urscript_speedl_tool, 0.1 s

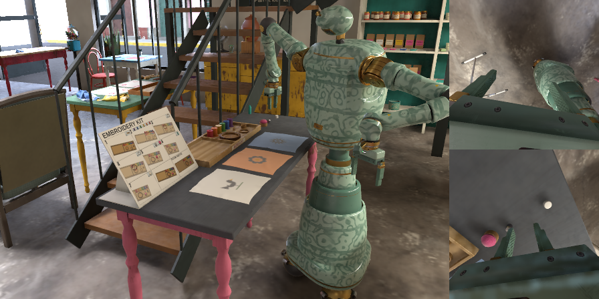R 283 590 2349, 0 100 1, 75 0 66, 39. L 530 629 1377, 0 100 0, -48 0 88, 110. Base. Camera 1520, -1 35 94, 100 2 0

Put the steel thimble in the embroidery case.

speedl(in_tool([-0.037, -0.117, 0.044, 0.00, 0.01, -0.58]), a=5) # right
rq_move(164) # right
speedl(in_tool([0.000, 0.000, 0.000, 0.00, 0.00, 0.00]), a=5) # left
rq_move(0) # left
set_base([0.000, 0.000, 0.00])
